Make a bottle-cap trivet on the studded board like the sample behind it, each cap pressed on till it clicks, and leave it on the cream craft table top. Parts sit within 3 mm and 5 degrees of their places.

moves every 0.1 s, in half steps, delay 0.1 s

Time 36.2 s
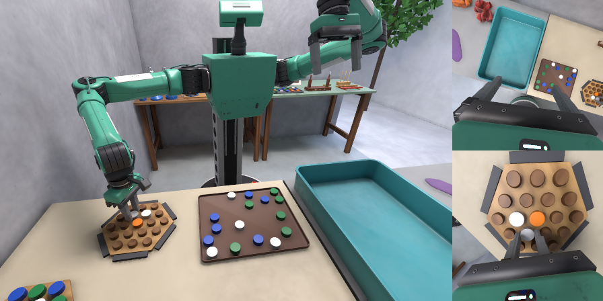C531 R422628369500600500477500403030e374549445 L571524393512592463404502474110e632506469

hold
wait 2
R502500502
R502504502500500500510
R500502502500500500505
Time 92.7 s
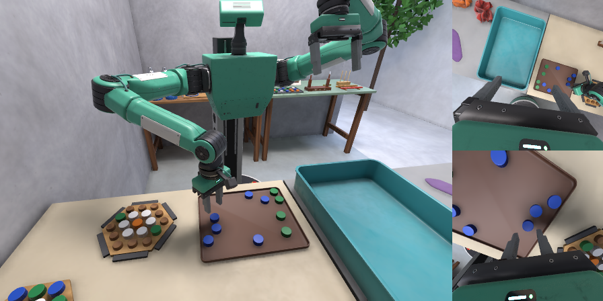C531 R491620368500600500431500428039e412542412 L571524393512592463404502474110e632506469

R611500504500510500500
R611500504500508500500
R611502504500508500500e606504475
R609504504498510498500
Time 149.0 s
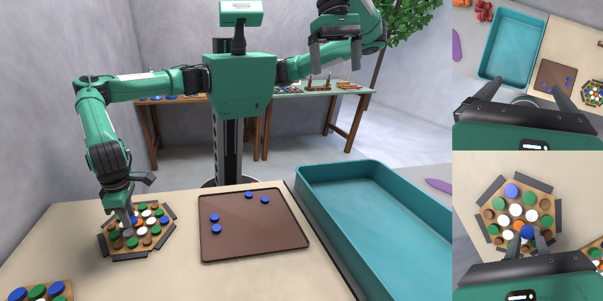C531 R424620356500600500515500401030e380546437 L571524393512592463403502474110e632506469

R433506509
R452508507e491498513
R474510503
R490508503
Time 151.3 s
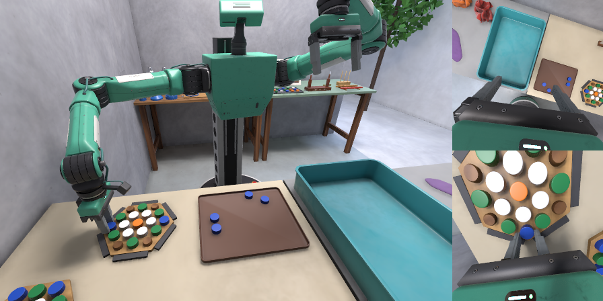C531 R407629358500600500515500401030e376548442 L571524393512592463403502474110e632506469

R500490502
hold
R502490504
hold
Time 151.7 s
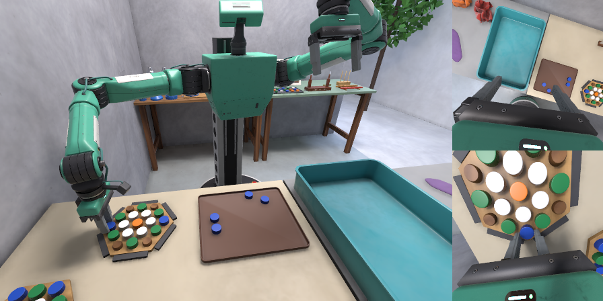C531 R407629358500600500515500401030e375548442 L571524393512592463404502474110e632506469

hold
hold
R502500502
R502504502500500500510
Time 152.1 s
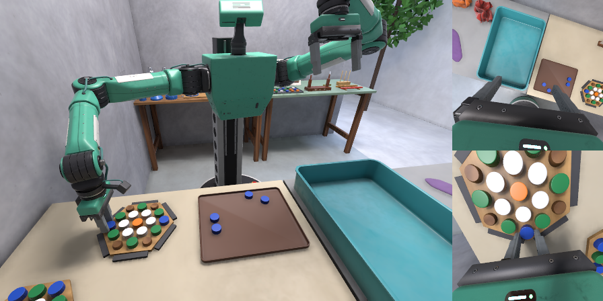C531 R407628358500600500515500401029e375548442 L571524393512592463403502474110e632506469

R502502502500500500505
R502496504
R506482503
R514466502500498500505
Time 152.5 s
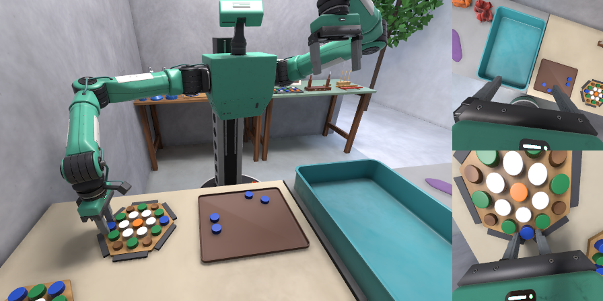C531 R408629358500600500515500401035e375548442 L571524393512592463403502474110e632506469

R540460502500490500500
R570464501500482500500
R595474500500478500500
R607482501500478500500e538488456
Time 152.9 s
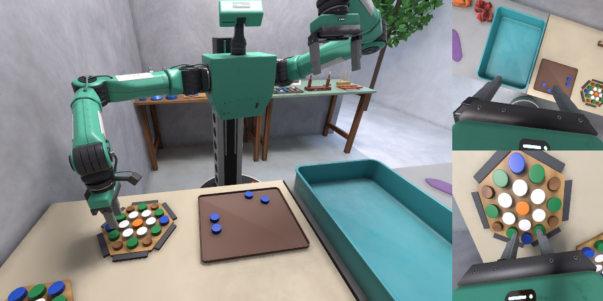C531 R418621358500600500524500403040e377547440 L571524393512592463403502474110e632506469

R613488500500478500500e545484451
R613492500500478500500
R611496500500478500500
R611498500500478500500
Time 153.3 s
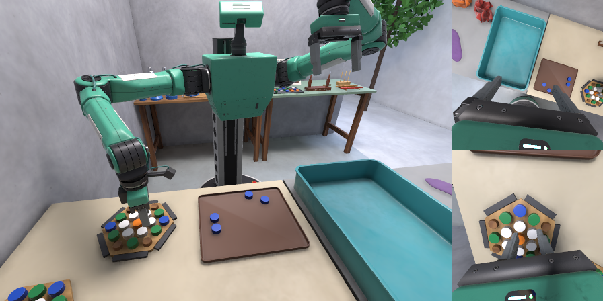C531 R441620357500600500539500408040e385544431 L571524393512592463403502474110e632506469

R611498500500478498500
R611498500500478498500
R611500500500478500500e571496450
R611502500500478500500e579494449
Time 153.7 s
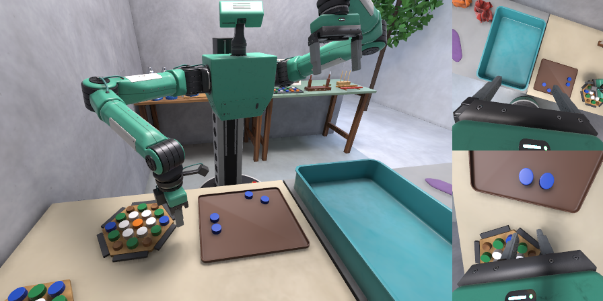C531 R464620356500600500553500415040e397544421 L571524393512592463403502474110e632506469

R602506499500476500500
R589512501500478498500
R566516501498486498500
R542518502
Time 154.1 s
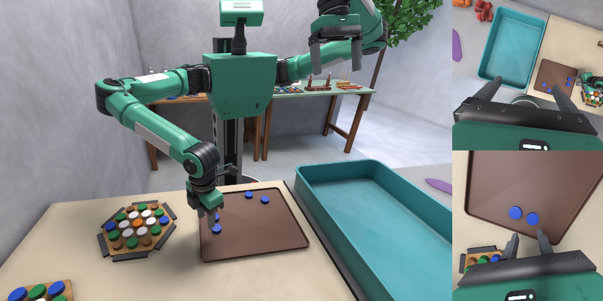C531 R485622356500600500566500425040e412544412 L571524393512592463404502474110e632506469

R520516502
R508510501
R502506502
hold
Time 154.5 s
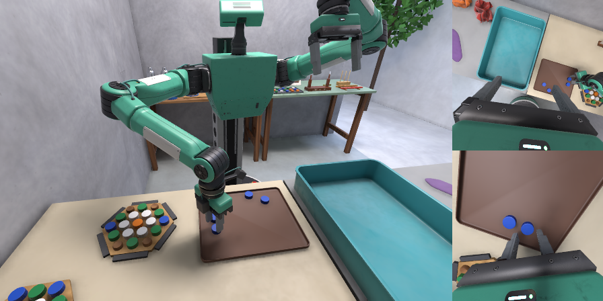C531 R489625355500600500567500426040e417546409 L571524393512592463403502474110e632506469

hold
hold
R500506502
R502514502
R502518502
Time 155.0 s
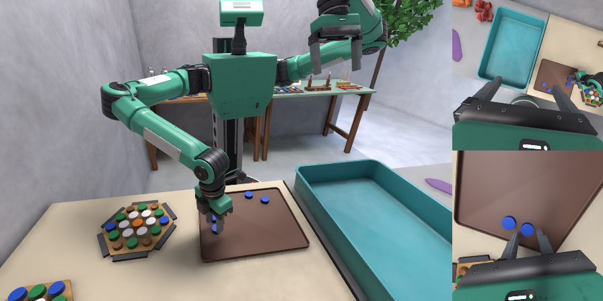C531 R489627356500600500567499426040e417546409 L571524393512592463403502474110e632506469

R502512502
R500506502
R500502504
hold
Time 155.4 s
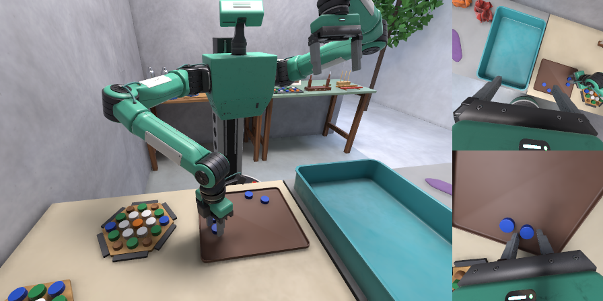C531 R489630355500600500567500426040e417548409 L571524393512592463403502474110e632506469

hold
R500498502500500500461
hold
hold
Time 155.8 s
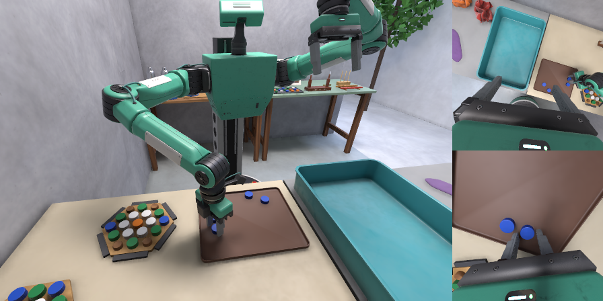C531 R489630356500600500567500426030e417548409 L571524393512592463403502474110e632506469

R502496502
R500494502
R498480500
R490466499
R463456494500492500500
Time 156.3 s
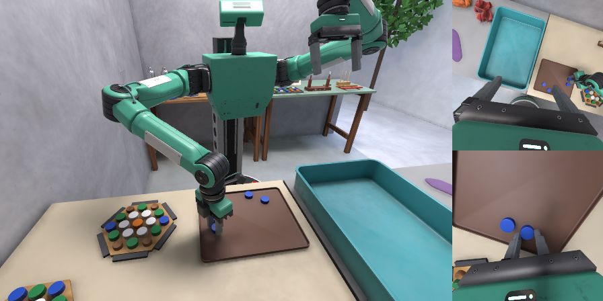C531 R489629355500600500567500426030e417548409 L571524393512592463403502474110e632506469

R434458489500482500500
R412468483500478500500
R399480481500478502500e451494527
R393490477500480502500e455494527
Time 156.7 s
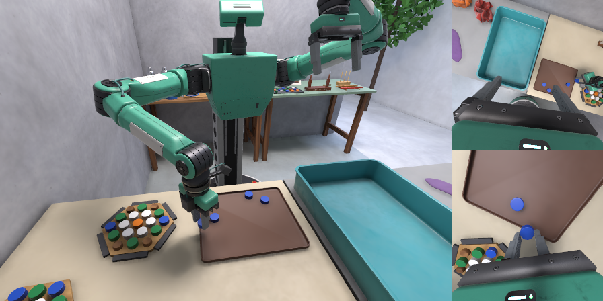C531 R477621353500600500574499433030e408545413 L571524393512592463403502474110e632506469

R393494479500480500500
R391496479500478500500
R393496479500478500500
R393498479500478500500
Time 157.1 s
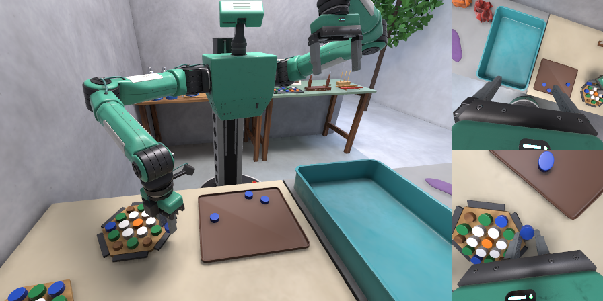C531 R454620348501600500584500445030e398545420 L571524393512592463403502474110e632506469

R393500479500478502500
R401504480498478502500
R414506483498480500500e485502514
R436508487500488500500
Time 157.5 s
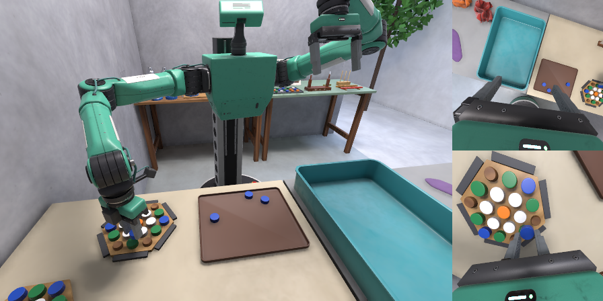C531 R431620344500600500591500459030e391547426 L571524393512592463403502474110e632506469

R455508491
R476510499
R490508501
R500504502
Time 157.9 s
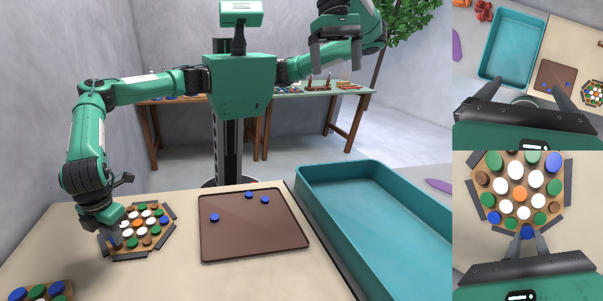C531 R421623342500600501593500464030e389547427 L571524393512592463403502474110e632506469

hold
hold
R500496502
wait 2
R502504502498502500500
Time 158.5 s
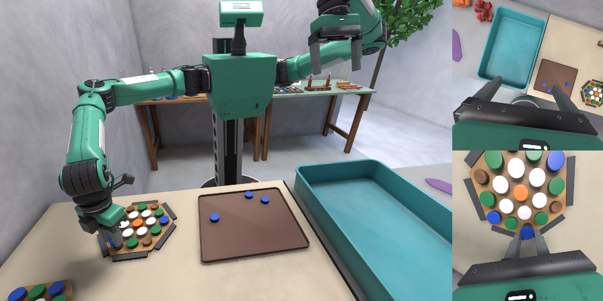C531 R420624341500600500593500464030e389548427 L571524393512592463403502474110e632506469

R502512502498504500500
R502516504
R502516504
R500516504
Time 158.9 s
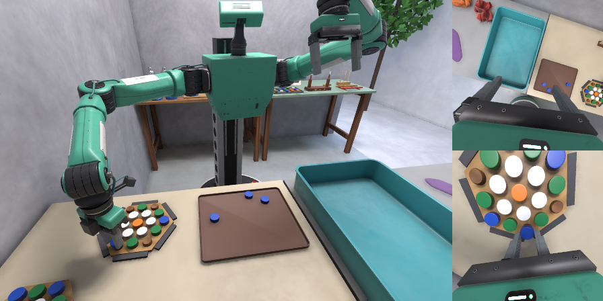C531 R421626341500600500593500463030e389548427 L571524393512592463403502474110e632506469

R500514502
R502510502
R502510502
R500512502
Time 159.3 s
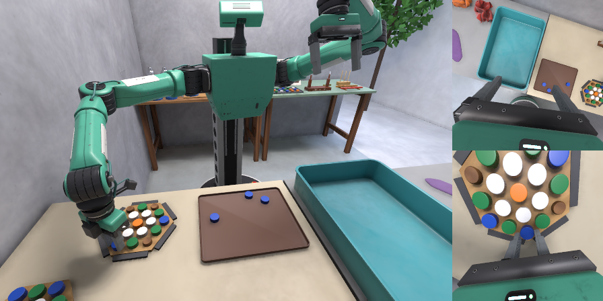C531 R421628341500600500593500463030e390549426 L571523393512592463403502474110e632506469

hold
hold
R500500504
R500490504
R500488504
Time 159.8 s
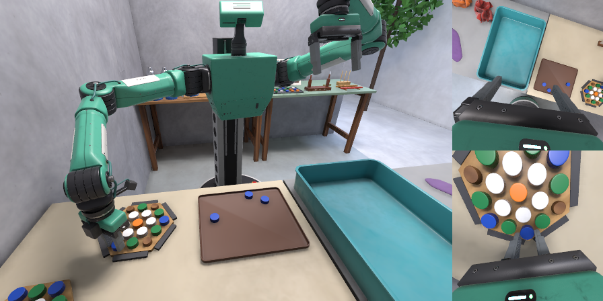C531 R421629341500600500593500463030e390550426 L571524393512592463403502474110e632506469

hold
hold
R502494502
hold
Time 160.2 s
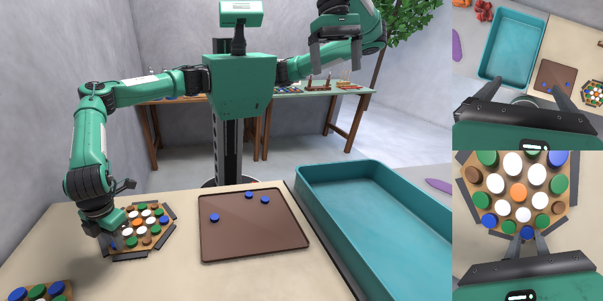C531 R421628342500600500593500463030e389549427 L571524393512592463403502474110e632506469

R502496502
hold
hold
R500498502
R500502502500500500510
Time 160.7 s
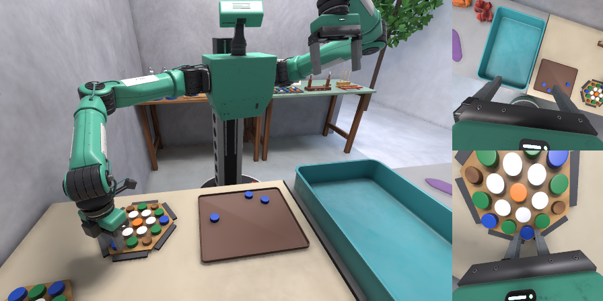C531 R421628341500600500593500463030e389549427 L571524393512592463403502474110e632506469

R502502502500500500505
hold
hold
R500496504
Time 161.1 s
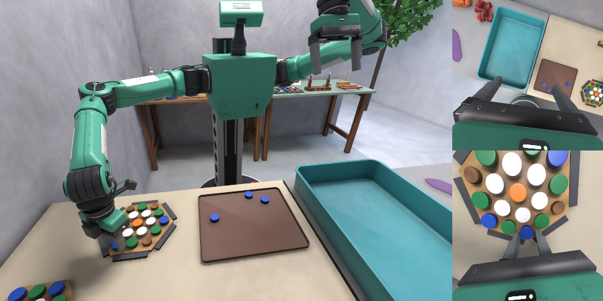C531 R421628341500600500593500463035e390549426 L571524393512592463403502474110e632506469

R505482506
R515466508500500500504
R540460518
R563464529
